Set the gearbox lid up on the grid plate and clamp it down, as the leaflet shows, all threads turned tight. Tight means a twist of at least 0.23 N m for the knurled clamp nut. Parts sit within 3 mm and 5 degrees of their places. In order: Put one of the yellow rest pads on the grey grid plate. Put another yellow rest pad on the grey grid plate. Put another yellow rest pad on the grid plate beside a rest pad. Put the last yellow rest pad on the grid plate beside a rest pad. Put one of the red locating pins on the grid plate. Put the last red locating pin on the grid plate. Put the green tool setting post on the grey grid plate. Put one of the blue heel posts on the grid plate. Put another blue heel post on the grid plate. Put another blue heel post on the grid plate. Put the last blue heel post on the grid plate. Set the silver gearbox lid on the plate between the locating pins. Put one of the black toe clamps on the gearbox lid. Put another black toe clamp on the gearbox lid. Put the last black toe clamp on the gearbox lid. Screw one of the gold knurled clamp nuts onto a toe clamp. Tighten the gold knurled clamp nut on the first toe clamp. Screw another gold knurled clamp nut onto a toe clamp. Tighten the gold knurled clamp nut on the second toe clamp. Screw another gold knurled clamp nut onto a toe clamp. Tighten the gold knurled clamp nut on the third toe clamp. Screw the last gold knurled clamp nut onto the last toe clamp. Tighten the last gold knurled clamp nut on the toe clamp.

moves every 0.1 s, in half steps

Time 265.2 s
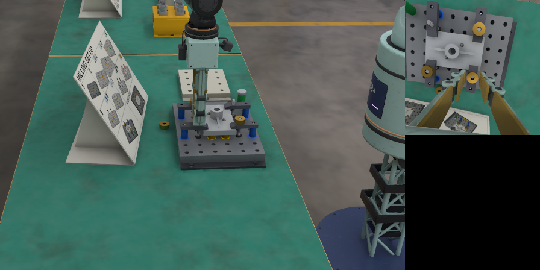C530 R502703622500600500510500401037e555515641

R502500501500500500463
hold
hold
hold
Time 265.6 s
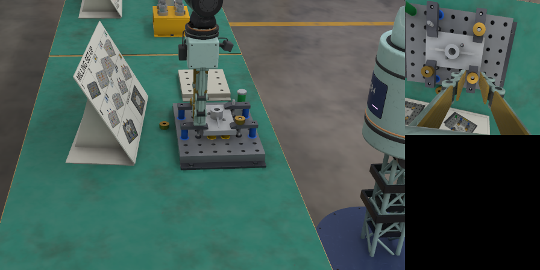C530 R502703622500600500510500401037e555515641

hold
hold
hold
hold
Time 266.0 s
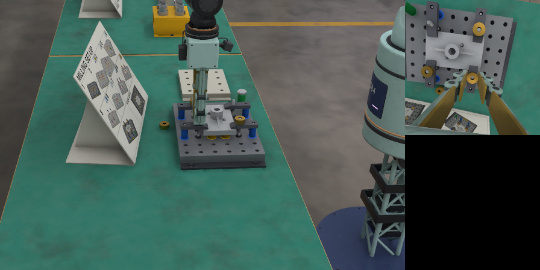C530 R502703622500600500510500401029e555515641

R500500500500504500500
R500500500500532500500
R500500500500562500500
R499500502500576500500
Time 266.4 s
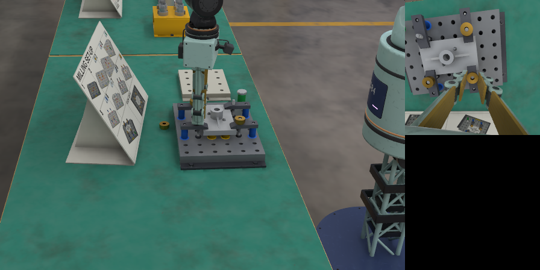C530 R502703622500600500478500402029e555515641

R499500502500580500500
R500500500500578500500
R500502500500578500500
R499502502500578500500
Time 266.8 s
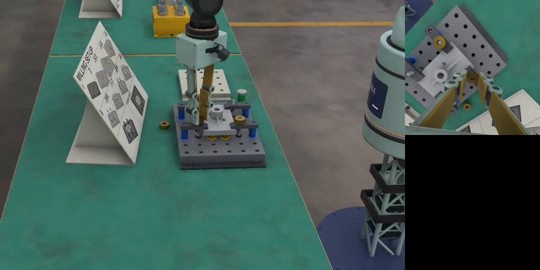C530 R502703622500600500425500433029e555515641

R499502502500578500500
R499502502500578500500
R499502502500578500500
R499502502500580500500
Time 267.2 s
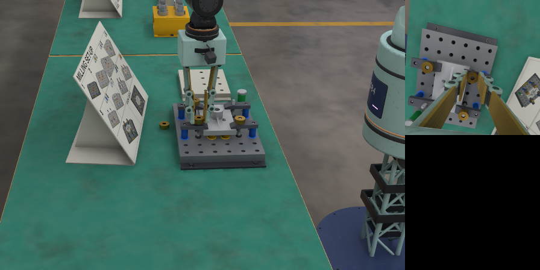C530 R502703622500600500402500480029e555515641

R499502502500580500500
R499502502500578500500
R499502502500578500500
R499502502500578500500
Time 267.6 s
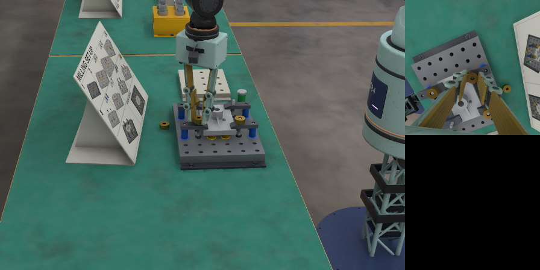C530 R502703622500600500412500548029e555515641

R499502502500578500500
R499502502500578500500
R500502500500578500500
R500502500500580500500
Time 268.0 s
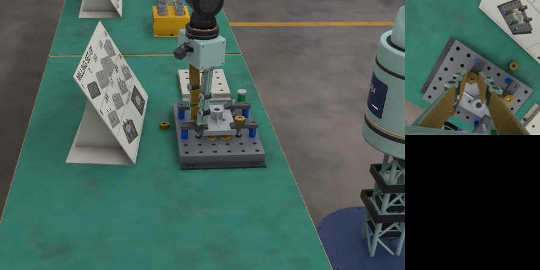C530 R502703622500600500456500590029e555515641

R499502502500580500500
R499502502500578500500
R500502500500578500500
R500502500500578500500
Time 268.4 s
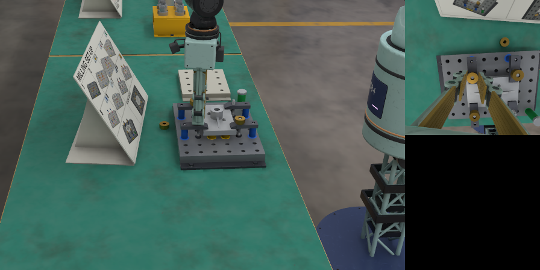C530 R502703622500600500516500599029e555515641

R500502500498578499500
R500502500500580500500
R500502500500580500500
R500502500500578500500
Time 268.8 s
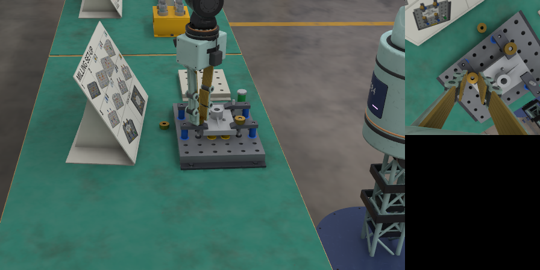C530 R502703622500600500570500571029e555515641

R500502500498578499500
R500502500500578500500
R500502500500578500500
R500502500500578500500
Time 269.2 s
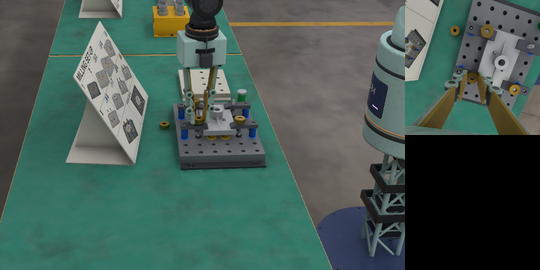C530 R502703622500600500598500519029e555515641

R500502500500580500500
R500502500500580500500
R500502500500578500500
R500502500499578502500
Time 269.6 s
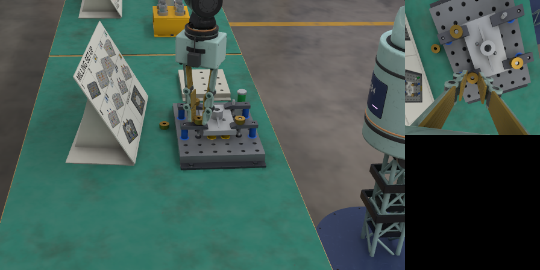C530 R502703622500600500591500458029e555515641

R500502500500578500500
R500500500500580500500
R500500500500572500500
R500500500500540500500
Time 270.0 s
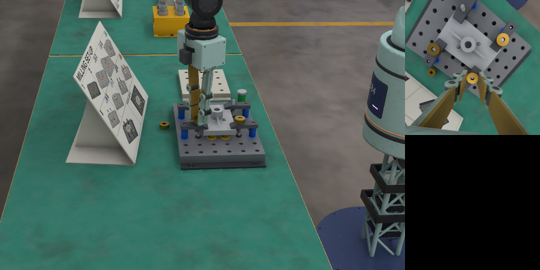C530 R502703622500600500555500417029e555515641

R500500500500512500500
hold
hold
R500500500500500500510
